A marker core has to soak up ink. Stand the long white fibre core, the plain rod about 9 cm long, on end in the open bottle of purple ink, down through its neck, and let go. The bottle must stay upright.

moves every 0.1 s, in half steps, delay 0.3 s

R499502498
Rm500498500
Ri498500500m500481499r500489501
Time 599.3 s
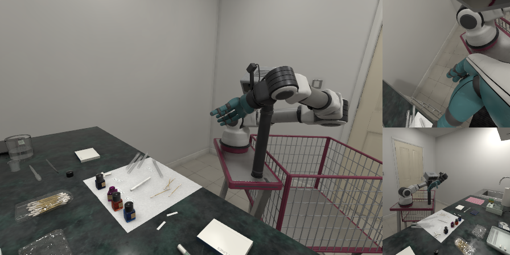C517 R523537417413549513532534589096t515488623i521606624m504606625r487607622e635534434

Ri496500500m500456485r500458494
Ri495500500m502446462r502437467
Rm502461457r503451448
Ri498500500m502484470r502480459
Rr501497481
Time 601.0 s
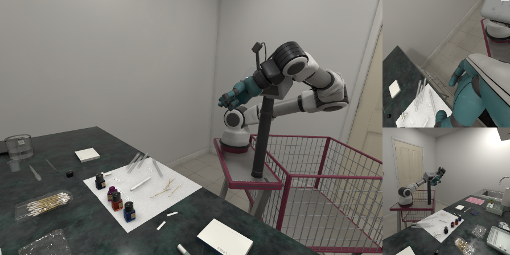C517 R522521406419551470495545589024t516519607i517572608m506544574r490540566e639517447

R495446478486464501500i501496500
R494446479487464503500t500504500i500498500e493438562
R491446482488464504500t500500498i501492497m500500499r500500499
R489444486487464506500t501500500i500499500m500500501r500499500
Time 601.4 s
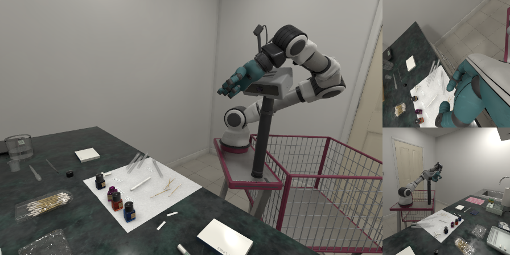C517 R522511401429547447475553581010t517529607i518565608m506544574r490540566e639505458

R486446489484464505500t501504498i501494498m500500499r500500499
R482446491482464507500t501513495i502489495m500500497r500500497
R475448494483466508500t500500501i500502501m500500501r500500501
R469448497482466509500i499507503m500500502r500500502
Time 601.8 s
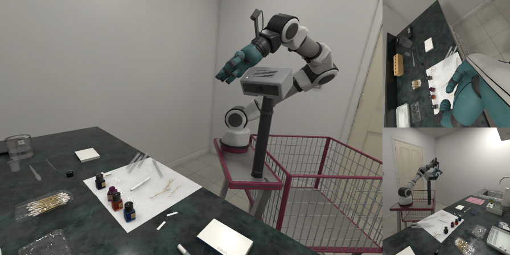C517 R521498397444538426453559566006t518531606i518560607m506543574r490540566e636492471

R459452500480468511500
R447460501480468511500
R428476504481470515500
R411496508481474515500
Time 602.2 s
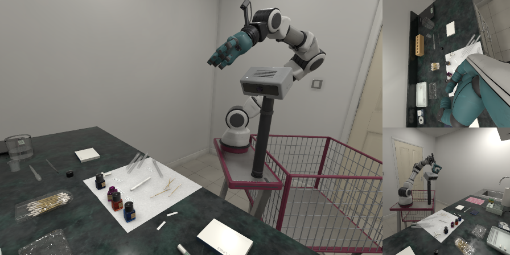C517 R514485396465522409434562541006t518532606i518562608m506543574r490540566e627478486

R401524508484480515500
R401552505491488515500
R413572501500496513500
R428582497505500509500
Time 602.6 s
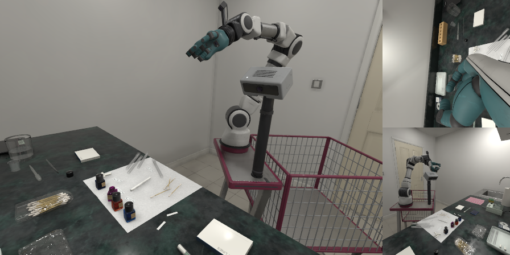C517 R498484398479510403423559523006t518532607i518562608m506543574r490540566e604463503

R436592497508502509500
R446594497512504508500
R455598498516504507500
R460602499518504506500
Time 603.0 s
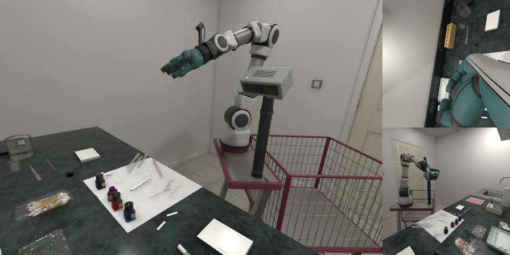C517 R482500398480510403418552522007t518532607i518562608m506543574r490540566e581456505

R468604498521504506500
R473604501523506507500
R479604506526506507500e349508529
R485608510529504507500e344518523
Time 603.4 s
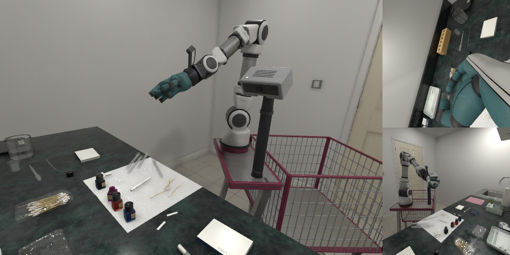C517 R473524398476523406415543532007t518532607i518562608m506543574r490540566e567455499

R494612505533500509500e367528497
R493608511533502509500e387532481
R499608514536502510500e404534470
R501606517538502508500e416536463
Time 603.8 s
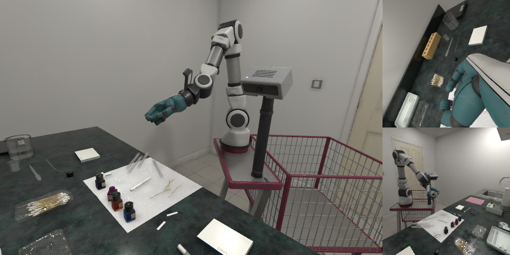C517 R470544401472539412415532541007t518532607i518562608m506543574r490540566e536458503

R504596520538500508500e432536460
R506592523538500508500
R508576522533500509500
R507558518526498507500
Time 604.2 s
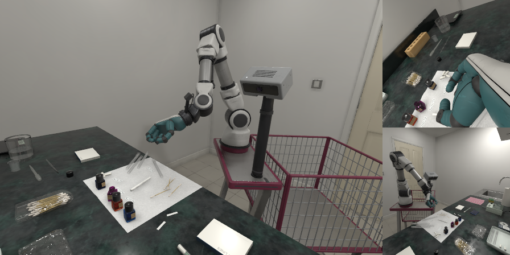C517 R470566405468558425413514548007t518532607i518562608m506543574r490540566e518466495

R504540512518498503500
hold
hold
hold
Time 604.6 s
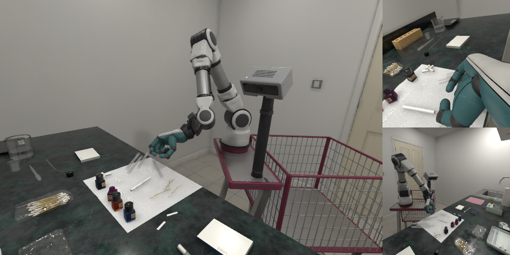C517 R471579410466570438412500548007t518532607i518562608m506543574r490540566e510471488

hold
hold
R499504496
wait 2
R498504494
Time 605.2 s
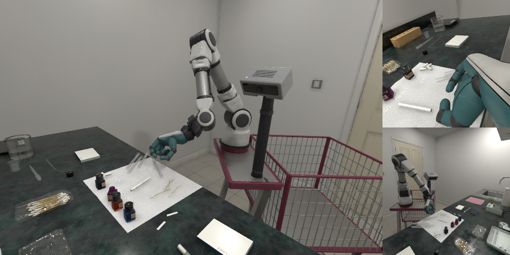C517 R471580410466571438413500548007t518532607i518562608m506543574r490540566e510471488

R491506479506500498500
R483510463509500495500
R475518450515500493500
R470526444518502491500e464534465
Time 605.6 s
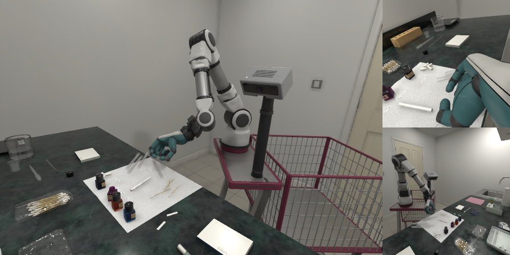C517 R470580408466572439413500548007t518532607i518562608m506543574r490540566e509472487

R472534446520500489500e460540463
R476540455518500491500e463540463
R485540471511500494500
R491538479505500496500
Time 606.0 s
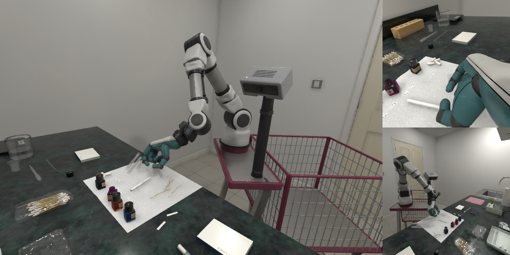C517 R464586397472582450413500549007t518532607i518562608m506543574r490540566e502479479

R496530488
R498522491
hold
hold
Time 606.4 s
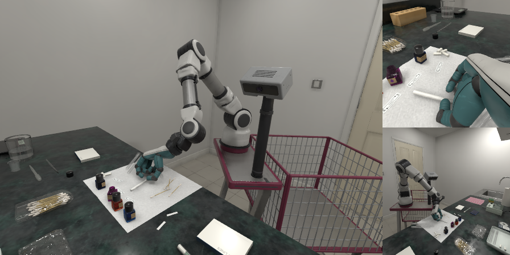C517 R462592394473584453413500549007t518532607i518562608m506543574r490540566e497485474

hold
Rt499505500i500495500
hold
Rt500504500i501495500
Ri501495500
